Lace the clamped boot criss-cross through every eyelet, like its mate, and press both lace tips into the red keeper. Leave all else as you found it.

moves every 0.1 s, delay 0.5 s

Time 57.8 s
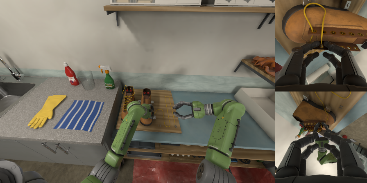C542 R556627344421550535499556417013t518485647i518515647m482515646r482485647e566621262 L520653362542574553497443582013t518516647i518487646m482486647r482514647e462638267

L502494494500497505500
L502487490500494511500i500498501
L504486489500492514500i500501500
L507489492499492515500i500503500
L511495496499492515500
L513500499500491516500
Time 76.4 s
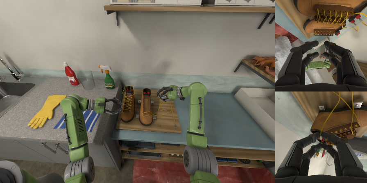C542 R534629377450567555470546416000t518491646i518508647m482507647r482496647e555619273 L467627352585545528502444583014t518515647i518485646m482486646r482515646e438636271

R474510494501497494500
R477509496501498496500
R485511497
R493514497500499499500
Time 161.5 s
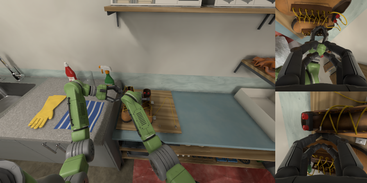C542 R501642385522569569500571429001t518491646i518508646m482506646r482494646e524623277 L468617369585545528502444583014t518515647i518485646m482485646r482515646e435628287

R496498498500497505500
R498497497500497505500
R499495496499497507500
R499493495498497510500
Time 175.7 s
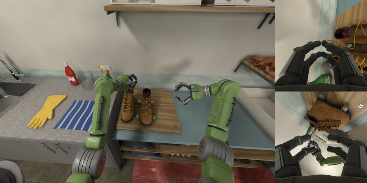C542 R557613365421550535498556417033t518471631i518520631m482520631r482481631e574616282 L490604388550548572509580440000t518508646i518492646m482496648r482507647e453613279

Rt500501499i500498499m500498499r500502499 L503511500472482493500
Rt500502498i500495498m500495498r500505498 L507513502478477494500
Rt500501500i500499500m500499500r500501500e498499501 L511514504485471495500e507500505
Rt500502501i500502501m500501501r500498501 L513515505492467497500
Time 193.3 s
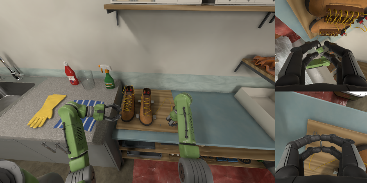C542 R560662345509599509404511476000t518493629i518505629m482508630r482492630e549625265 L467631344585545529501444583014t519515646i518485647m482485647r482515646e440641264

R480499499505483494500
R479500500505482494500
R479500500505482495500
R480501499504482495500
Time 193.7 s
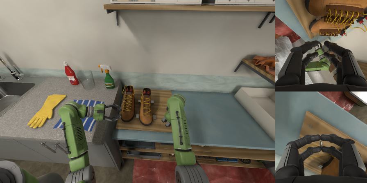C542 R551658344514597519414522453000t518492630i518505630m482508631r482492631e546628260 L467631344585545529501444583014t519515646i518485647m482485647r482515646e440641264

R480501499505483494500
R480500499505483495500
R479500499505483495500
R479500500505482495500
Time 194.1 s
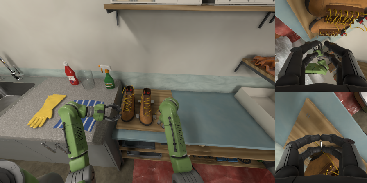C542 R542657345516594530432532434000t518492630i518505630m482508631r482492631e544632256 L467631344585545529501444583014t519515646i518485647m482485647r482515646e440641264

R480500500505482494500
R480500500505483494500
R480499501505483495500
R480497503505482495500
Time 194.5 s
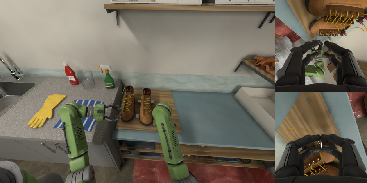C542 R533657345514590540454542422000t518492630i518505630m482508631r482492631e543635252 L468631344585545529501444583014t519515646i518485647m482485647r482515646e440641264

R484494508504485496500
R489489514503490497500
R496487517
R500487517501498500500
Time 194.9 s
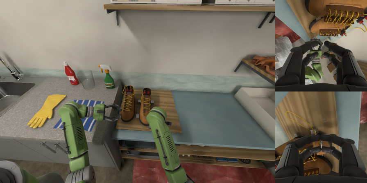C542 R524657346511586550479551416000t518492630i518505630m482508631r482492631e542637249 L468631344585545529501444583014t519515646i518485647m482485647r482515646e440641264

R501490512
hold
hold
hold
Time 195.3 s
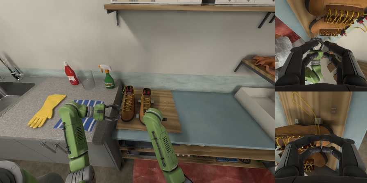C542 R517653351506583555498556417000t518492630i518505630m482508631r482492631e540637254 L468631344585545529501444583014t519515646i518485647m482485647r482515646e440641264

hold
hold
hold
hold
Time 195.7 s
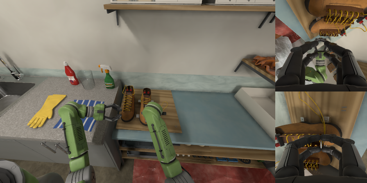C542 R517650355505583556499556417000t518492630i518505630m482508631r482492631e539635257 L468631344585545529501444583014t519515646i518485647m482485647r482515646e440641263

R501505503500497505500
R501509506500495509500
R502510506500495509500
R502508505500496506500
R501507504500498503500
R501506503
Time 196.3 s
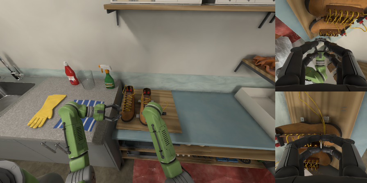C542 R517650355504583556499556417000t518492630i518505630m482508631r482492631e540636257 L468631344585545529501444583014t519515646i518485647m482485647r482515646e440641264

R502505502
R503505502
R503505502
R502504502t500502499i500497498m500495497r500505497
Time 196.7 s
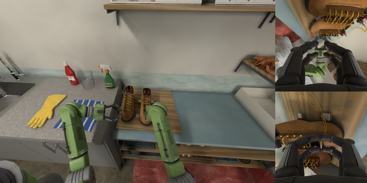C542 R517654358492583556498556417000t518492630i518505630m482508631r482492631e541637257 L467631344585545529501444583014t519515646i518485647m482485647r482515646e440641264

R501503501t500503498i500496497m500494496r500506496
R502502500
R504502499500501499500t500503499i500496498
R506501499500502497500
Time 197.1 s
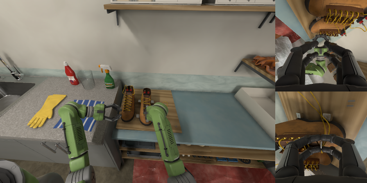C542 R517656360491583555498556417000t518492630i518505630m482508631r482492631e542637257 L468631344585545529501444583014t519515646i518485647m482485647r482515646e440641264

R506501499500503495500m500494497
R507500499500504494500
R507500499500504494500
R506500499501504495500
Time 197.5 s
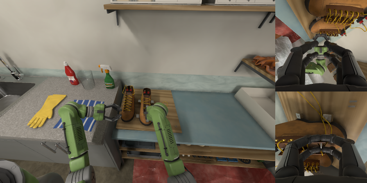C542 R518657360492583556498556417000t518493630i518505629m482508631r482492631e542637257 L468631344585545529501444583014t519515646i518485647m482485647r482515646e440641264

hold
R503500499500501499500
hold
hold
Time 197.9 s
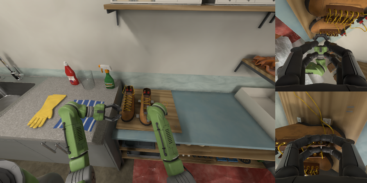C542 R520658360500583556498556417000t518493630i518505630m482508631r482492631e541637258 L468631344585545529501444583014t519515646i518485647m482485647r482515646e440641264

hold
hold
hold
Rt500502499i500497498m500495497r500505497
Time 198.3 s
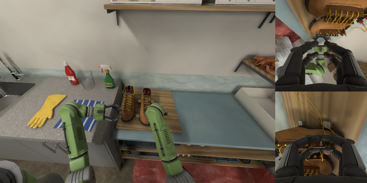C542 R522657360505583556498556417000t518493630i518505630m482508631r482492631e540637258 L468631344585545529501444583014t519515646i518485647m482485647r482515646e440641264

Rt500498499i500502499m500500498r500500498
Rt500493500i500508500m500505499r500495499
Rt500492501i500509501m500507500r500493500
Rm500507501r500492501
Rr500494501
Rr500495501
hold
R501498497
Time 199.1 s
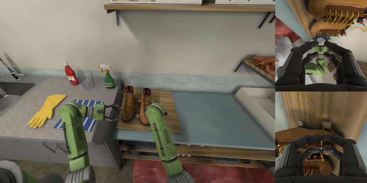C542 R522657360505583556498556417008t518487630i518511630m482511630r482489630e540637258 L468631344585545529501444583014t519515646i518485647m482485647r482515646e440641264

R501492493
R500487490r500500501
R500485489r500501500
R500485489r500502500
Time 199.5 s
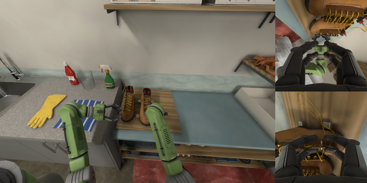C542 R522657360505583556498556417014t518485631i518515631m482515631r482483631e540637258 L468631344585545529501444583014t519515646i518485647m482485647r482515646e440641264

R500486489r500502499
R500490492r500502499
R501495496
hold
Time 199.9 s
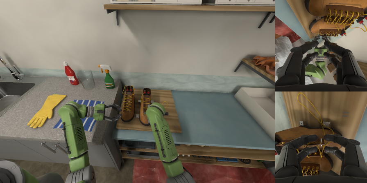C542 R521652357505583556498556417014t518485631i518515631m482515631r482483631e540636256 L468631344585545529501444583014t519515646i518485647m482485647r482515646e440641264

hold
hold
hold
hold
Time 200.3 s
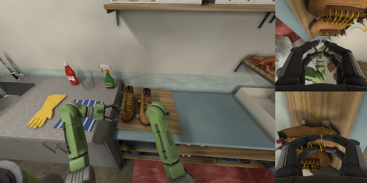C542 R521648354505583556498556417014t518485631i518515631m482515631r482485631e540635256 L468631344585545529501444583014t519515646i518485647m482485647r482515646e440641264

hold
Rt500498502i500503502m500502502r500498502
Rt500487510i500515511m500514511r500486511
Rt500467517i500536518m500535518r500464518
Rt500454514i500548514m500548514r500452514
Rt500459506i500543505m500543505r500457505
Rt500476499i500527498m500527498r500473498
Rt500487497
hold
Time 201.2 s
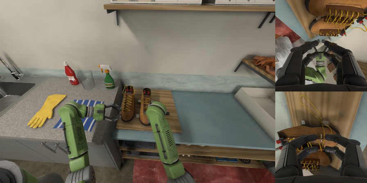C542 R521648354505583556498556417043t518470642i518530642m482530642r482470642e540635256 L468631344585545529501444583014t519515646i518485647m482485647r482515646e440641264

Rt500497499
hold
R506498498500498503500t500511500i500494500m500495500r500506500 L507501500500498503500
R515492496500494508500t500513500i500489500m500489500r500511500 L517503501500495507500
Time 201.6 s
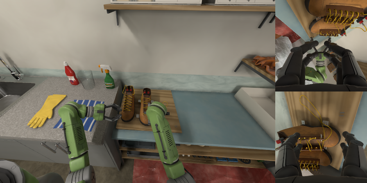C542 R521648354505583556498556417126t518430648i518572648m482572648r482428647e540635256 L468631344585545529501444583014t519515646i518485647m482485647r482515646e440641264

R523488494500491513500t500512500i500489500m500489500r500512500 L527505501500493511500
R527486493500490516500t500507500i500490499m500490499r500511499 L533507502500491514500
R528485493500489516500t500506500i500490499m500490499r500511499 L535508503501490515500
R527485493500489516500t500505500i500489500m500490500r500511500 L535508503501490515500
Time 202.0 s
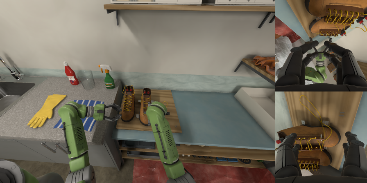C542 R521648354505583556498556417126t518426646i518574647m482574647r482426647e541635255 L468632344584545529501444583014t519515646i518485647m482485647r482515646e441641263

R527485493500489516500t500505500i500488500m500488500r500513500 L535508503500490515500
R527485493501489516500t500506500i500488500m500488500r500513500 L535507504500489515500
R527486494501489516500t500507500i500488500m500489500r500512500e516496512 L535507504501489515500e508499501
R527486494500489516500t500508500i500488500m500488500r500512500 L536508503501490515500e518496505
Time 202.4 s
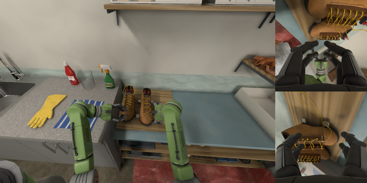C542 R530643352482582555498556417102t518441647i518559647m482560647r482441647e547634253 L479634346572559538502444583014t519515646i518485647m482485647r482515646e446643260

R527485494500489517500t500508500i500488500m500488500r500512500 L536508503500490515500e521496509
R526486493500489517500t500508500i500488500m500488500r500512500 L535508504500490515500e525495512
R525487493500489516500t500509500i500488500m500488500r500512500 L535508504500490515500e527494513
R523487494500490514500t500511500i500488500m500488500r500512500 L535508503501490515500
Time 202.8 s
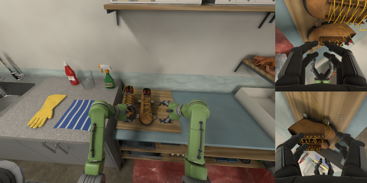C542 R540636349455573551498556417081t518449647i518545647m482546647r482456646e554632255 L493638348551572547502444583014t519515646i518485647m482485647r482515646e453642261

R518490496500492511500t500512500i500488500m500488500r500512500 L536508503501489515500
R509495497t500512500i500489500m500488500r500506500 L536509504500490515500
Rt500512500i500495500m500494500r500505500 L533509505500491514500
R500500499t500513500i500496500m500495500r500504500 L528512506501492512500
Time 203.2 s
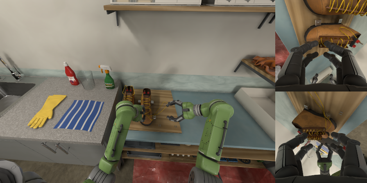C542 R551630346431559542498556417057t518459647i518531647m482532647r482470646e562627260 L507643350526581553502444583014t519515646i518485647m482485647r482515646e464641266

Rt500502499i500496499m500496499r500504499 L521514507501495508500
Rt500504498i500490497m500490497r500510497 L510515509500498504500
Rt500504500i500499500m500499500r500501500 L502515509
Rt500505499i500497499m500497499r500502499 L499515509
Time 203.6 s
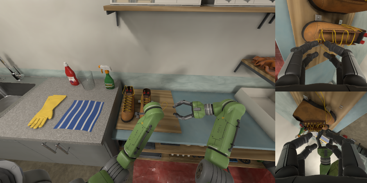C542 R556627344421550535499556417028t518473647i518518647m482518647r482482647e566624263 L521647352499583555502445583014t519515646i518485647m482485647r482515646e479635271

Rt500505499i500496498m500496498r500504499 L499513507501500499500
Rt500499501i500503501m500503501r500498501 L498510505
Rt500500502r500496502 L499506503
Rt500499501
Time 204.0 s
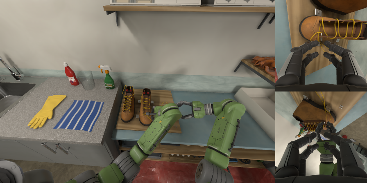C542 R556627344421550535499556417014t518481646i518511645m482511645r482488645e566624263 L527652356486582555502444583014t519515646i518485647m482485647r482515646e484632274

hold
hold
hold
hold
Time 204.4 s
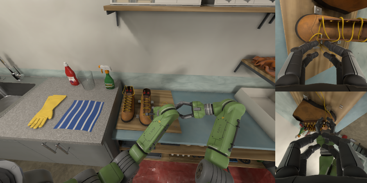C542 R556627344421550535499556417010t518485646i518511645m482511645r482489645e566624263 L526657359487582556502444583014t519515646i518485647m482485647r482515646e483633274

hold
hold
L500501499
L500501500
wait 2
L501501499
hold
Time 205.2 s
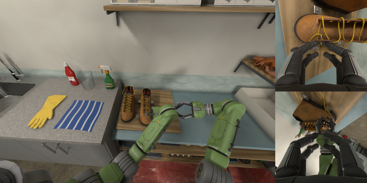C542 R556627344421550535499556417014t518485646i518515647m482514647r482485647e566624263 L526657359487582556502444583014t519515646i518485647m482485647r482515646e483633274

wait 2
Lt500496500i500505500m500505500r500496500
hold
Lt500496500i500505500m500505500r500496500
Lt500496500i500506500m500505500r500495500
Lt500496500i500505500m500505500
Lt499500500i500503500m500505500r500495500
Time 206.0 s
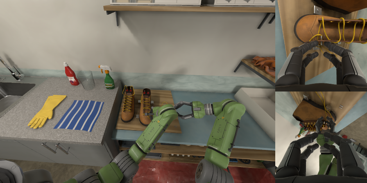C542 R556627344421550535499556417014t518485646i518515647m482514647r482485647e566624263 L526658359487582556502444583014t519515646i518485647m482485647r482515646e483633274

Lt500501500i500500499m500504500r500495500
Lt500496498i500506497m500504498r500497498
Lt500492497i500511496m500508496r500492496
Lt500491496i500512495m500510494r500491495
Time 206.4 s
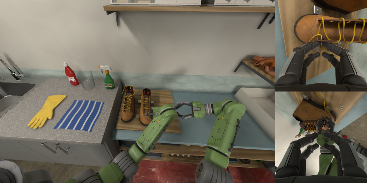C542 R556627344421550535499556417014t518485646i518515647m482514647r482485647e566624263 L526658359487582556502444583003t519510647i518491647m482491647r482510646e483633274

L502499499500502498500t500492497m500509496
L504497498500504494500r500492496
L506497497500506491500m500508496
L506496497500507491500
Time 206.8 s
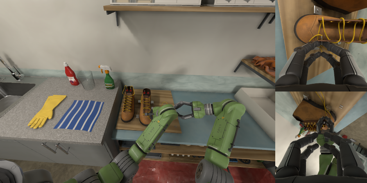C542 R556627344421550535499556417014t518485646i518515647m482514647r482485647e566624263 L526658359487582556502444583002t518510647i518492647m482494647r482507646e483633274

L506497497500506492500
L505497498500504493500
L504497497499503494500
L503494496498502493500
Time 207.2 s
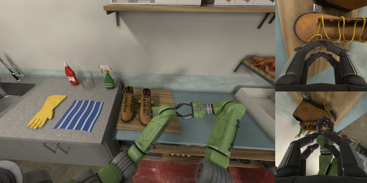C542 R556627344421550535499556417014t518485646i518515647m482514647r482485647e566624263 L527657359496583556502444583001t518509647i518493647m482495646r482507646e481635273

L501490494496502490500
L499486492494502486500
L498484491493502483500
L498485491492502482500
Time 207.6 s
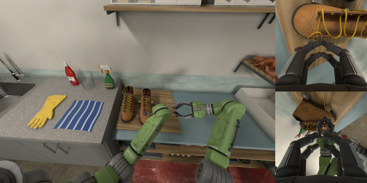C542 R556627344421550535499556417014t518485646i518515647m482514647r482485647e567624263 L529656358508583556502444583001t518509647i518493647m482495646r482507646e478636272

R500498501497500503500 L497485492492502482500
R497493505493500508500 L496484494492502482500
R494489508489499512500 L495484497492502482500
R494488509487499513500 L495484499492502482500
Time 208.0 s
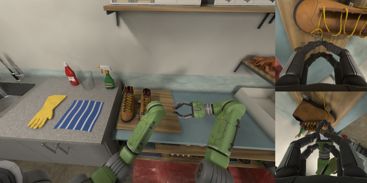C542 R556627344421550535499556417014t518485646i518515647m482514647r482485647e566624263 L530651355524584549495450587001t518509647i518493647m482495646r482507646e473637272

R494489509487499513500 L494485501492502483500
R493488509488499513500 L493485503492502483500
R493488509488500514500 L492485504492502482500
R494489509487500514500 L492484505492502482500
